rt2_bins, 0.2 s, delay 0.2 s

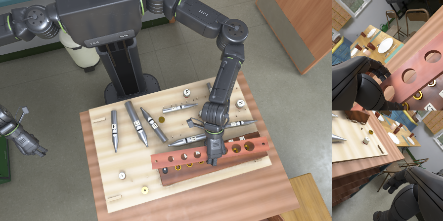R 430 -380 154, 0 0 -100, 91 42 0, 43, tips 13 11 105, 20 67 106, 5 67 105, -9 33 55, -18 33 50. L 643 243 203, 0 -1 -100, -99 12 0, 48, tips 13 -7 104, 20 -68 105, 6 -68 105, -9 -35 47, -18 -35 43. Base. Camera 753 55 1133, -32 8 -94, 27 96 -1

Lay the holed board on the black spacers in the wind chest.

0 128 128 128 128 128 128 119 128 128 128 128 128 128 128 128 128 128 128 128 128 128 128 128 129 127 128 128 128 150 128 128 128 128 128 128 128 128 128 128 128 128 128 128 128 128 128 128
